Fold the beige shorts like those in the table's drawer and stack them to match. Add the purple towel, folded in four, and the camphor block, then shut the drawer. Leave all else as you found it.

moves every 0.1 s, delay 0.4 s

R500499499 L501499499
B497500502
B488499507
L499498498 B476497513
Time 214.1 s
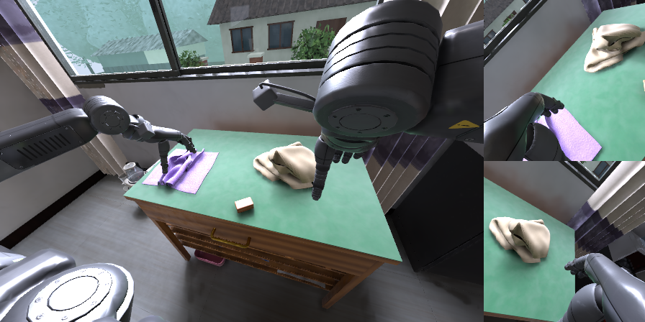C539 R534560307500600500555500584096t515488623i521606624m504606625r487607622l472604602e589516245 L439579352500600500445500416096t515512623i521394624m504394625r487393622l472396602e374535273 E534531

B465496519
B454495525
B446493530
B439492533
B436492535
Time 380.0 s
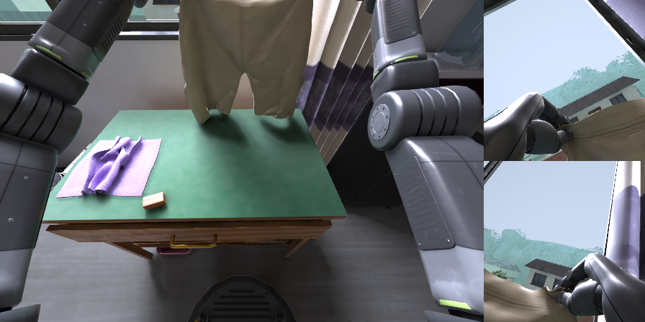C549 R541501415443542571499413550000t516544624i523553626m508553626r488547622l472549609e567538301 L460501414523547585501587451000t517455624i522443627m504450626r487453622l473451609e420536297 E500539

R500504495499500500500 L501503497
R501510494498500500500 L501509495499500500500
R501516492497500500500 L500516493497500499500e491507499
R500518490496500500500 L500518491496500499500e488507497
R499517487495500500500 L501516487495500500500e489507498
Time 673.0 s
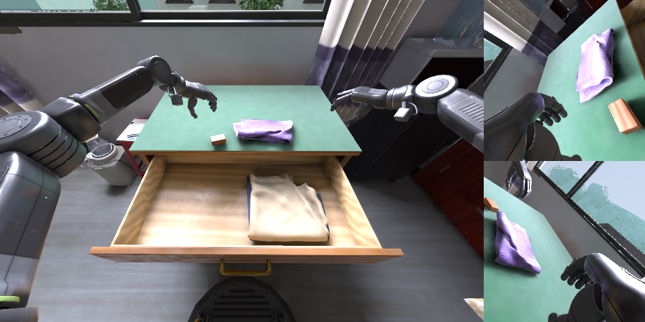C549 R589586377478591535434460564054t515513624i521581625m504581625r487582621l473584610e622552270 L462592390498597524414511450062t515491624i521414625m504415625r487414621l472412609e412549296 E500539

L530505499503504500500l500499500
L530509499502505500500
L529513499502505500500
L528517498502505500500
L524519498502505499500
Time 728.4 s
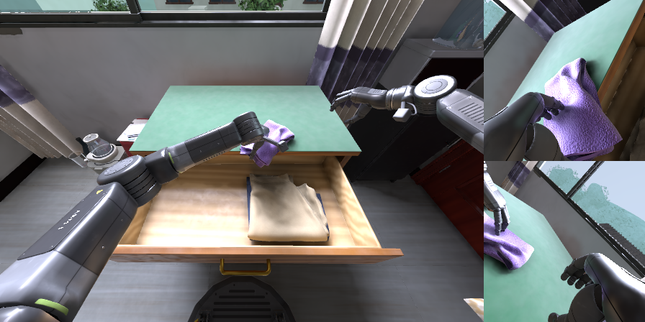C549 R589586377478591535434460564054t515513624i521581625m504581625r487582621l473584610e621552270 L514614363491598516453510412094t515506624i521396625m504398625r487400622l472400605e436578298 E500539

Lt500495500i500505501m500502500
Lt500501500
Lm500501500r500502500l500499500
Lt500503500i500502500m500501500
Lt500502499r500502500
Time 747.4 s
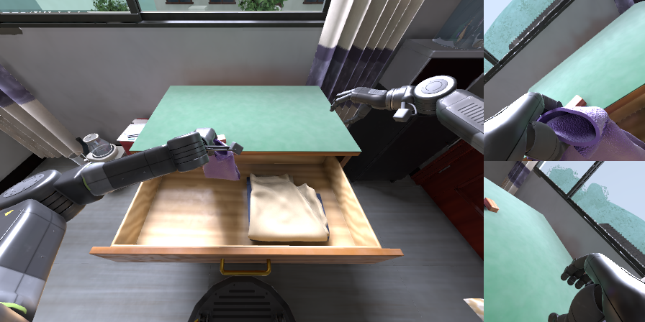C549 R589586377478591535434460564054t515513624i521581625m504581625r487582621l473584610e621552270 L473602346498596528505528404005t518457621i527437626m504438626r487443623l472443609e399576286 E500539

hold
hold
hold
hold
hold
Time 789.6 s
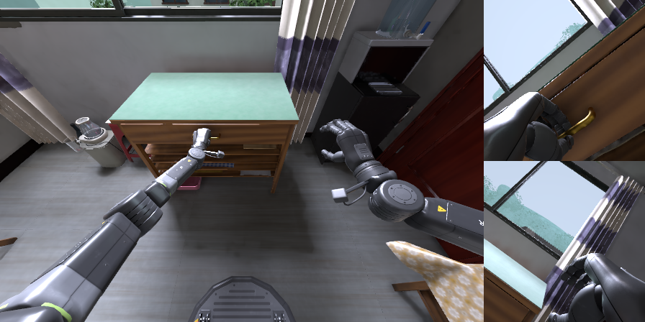C549 R562584340484558580488419557054t515513624i521581625m504581625r487582621l473584610e634564240 L455643409500573568500568427006t515463622i520443625m505442623r487442621l473442610e432599288 E500539

hold
L498499500
L497499500t503481492i503512496m500505498r500502499
Lt500499500i499500500m500501500r500501500
Lt500501500i499499500m500499500r500499500l500499500
Lt500501500i499498500m500498500r500498500l500498500
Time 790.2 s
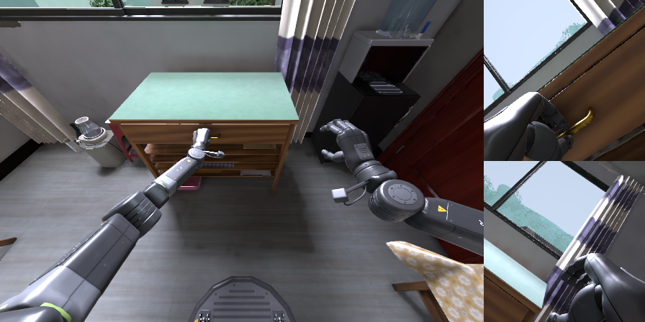C549 R562584340484558580488419557054t515513624i521581625m504581625r487582621l473584610e634563240 L455643408500573568500568427005t515462622i516442624m505441624r487442621l473442610e432599287 E500539

Lt500501500i499498500m500497500r500497500l500497500
Lt500502500i499497500m500497500r500497500l500496500
Lt500510500i501492500m500492500r500491500l499489500
Lt500510501m500493501l500489500
Li503494500
Lt500503501
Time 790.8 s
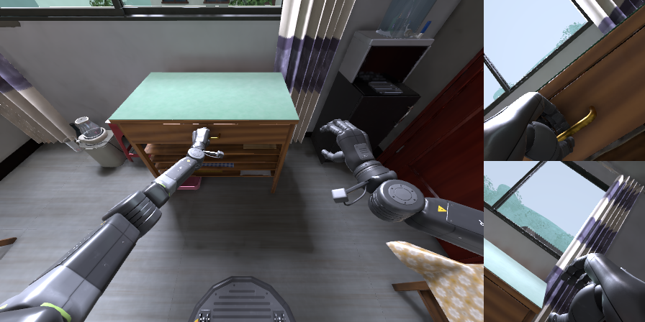C549 R562584340484558580488419557054t515513624i521581625m504581625r487582621l473584610e634563239 L454643409500574568500568426011t515466623i516439625m504439624r487439621l473440610e432599287 E500539

Li503499501r500499501
hold
Lm500499500
hold
hold
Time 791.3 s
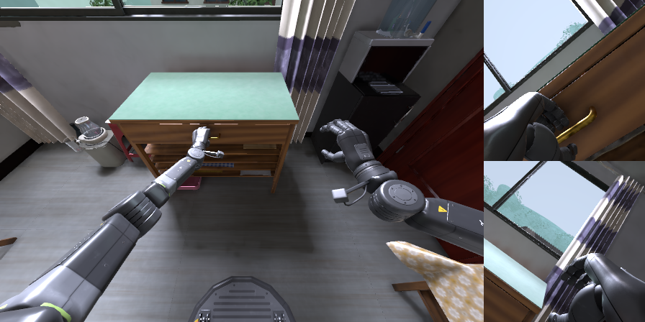C549 R562584340484558580488419557054t515513624i521581625m504581625r487582621l473584610e634563239 L454643409500573568500568427029t515476624i519431625m504431625r487431621l473428610e432599287 E500539

hold
hold
L499498498
hold
L498498498
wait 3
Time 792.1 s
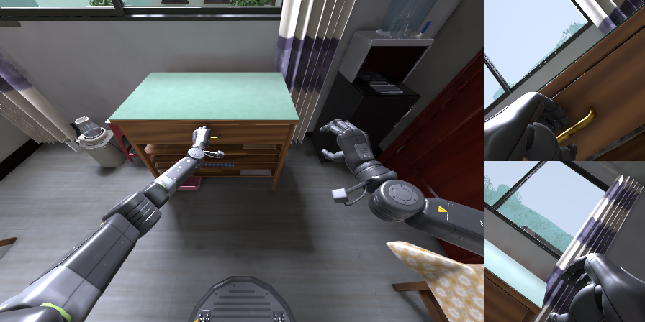C549 R562584340484558580488419557054t515513624i521581625m504581625r487582621l473584610e634563239 L454643408500573568500568427030t515476624i521431626m504431625r487430622l473428610e431599287 E500539

L500493494t500501500i500499499l500499500
L499487490t500503500i500497499m500497500r500497500l500497500
L499482484t500505500i500494500m500495500r500495500l500495500
L499479481t500503500i500497500m500497500r500497500l500497500
L500478479t500507500i500493500m500493500r500493500l500493500
L499479479t500509500i500491500m500491500r500492500l500492500
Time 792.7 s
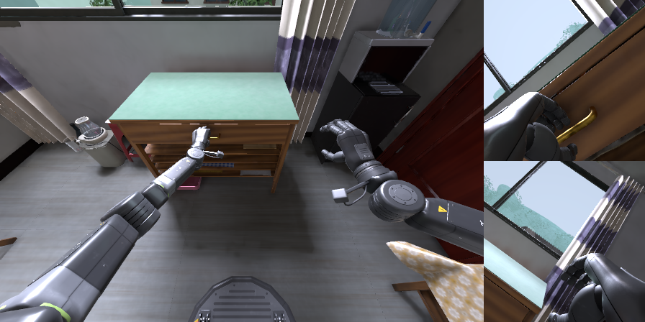C549 R562584340484558580488419557054t515513624i521581625m504581625r487582621l473584610e634563239 L454642408500573568500568427030t515476624i521431626m504431625r487430622l473428610e430600286 E500539

L499481478501500500500i500492500
L498483476503500500500m500496500e477501487
L498485475504500500500l500499500
L497485475504500500500
L497486474503500499500
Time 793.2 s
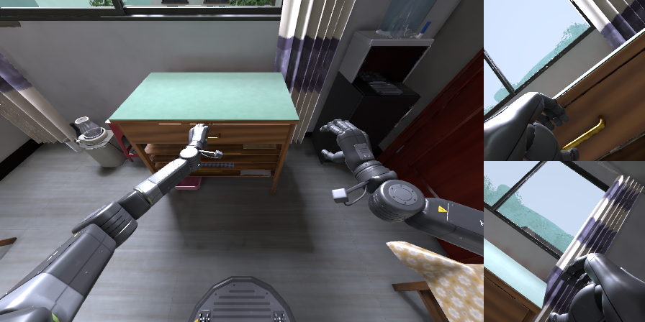C549 R562584340484558580488419557054t515513624i521581625m504581625r487582621l473584610e635563239 L454633399500573568500568427046t515484624i521422625m504422625r487422622l473419610e416602280 E500539

L497486473503500500500
L497487472503500500500
L497487473504500500500t500502500i500498500m500497500r500497500l500497500e483500484
L496488473504500500500t500507500i500493500m500493500r500492500l500495499e483499485
L496489473503500500500t500507500
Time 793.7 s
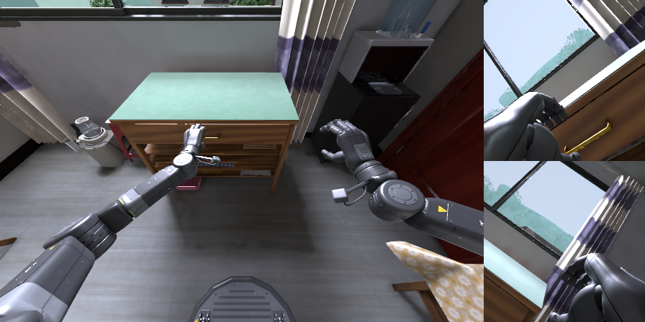C549 R562584340484558580488419557054t515513624i521581625m504581625r487582621l473584610e635563239 L453625387499570572501572430055t515488624i521418625m504418625r487418622l472416610e405603273 E500539

L496490473503500500500i500495500
L496489473503500500500m500498500
L496489473503500500500
L496489473503500500500
L495491472503500500500e486497484
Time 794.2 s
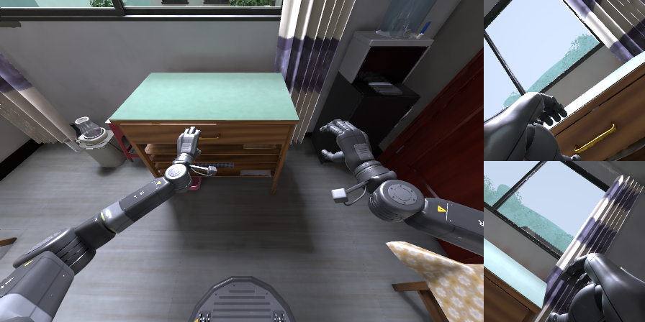C549 R562584340484558580488419557054t515513624i521581625m504581625r487582621l473584610e635563240 L452619374499565576500576435066t515493624i521413625m504412625r487412622l472412609e397604265 E500539

L495491473503500500500e486496484
L496492476503500500500e488496485
L496493479503500499500e490498487
L497495483
L497496488501500500500
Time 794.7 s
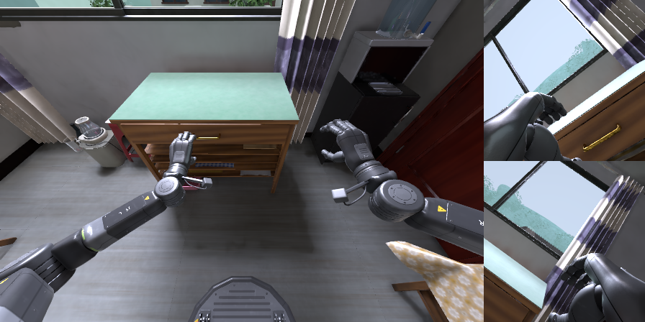C549 R562584340484558580488419557054t515513624i521581625m504581625r487582621l473584610e635563240 L450614360499561579500579439069t515495624i521411625m504411625r487411622l472411609e390603256 E500539

L499497493
hold
L500499499
hold
hold
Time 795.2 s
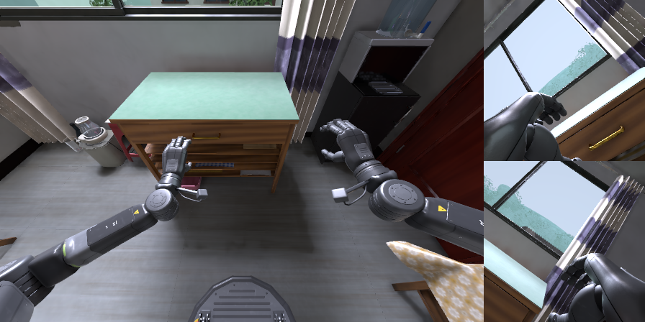C549 R562584340484558580488419557054t515513624i521581625m504581625r487582621l473584610e635563240 L449611351499558581501581442070t515495624i521411625m504411625r487411622l472411609e385602250 E500539

hold
hold
hold
hold
hold
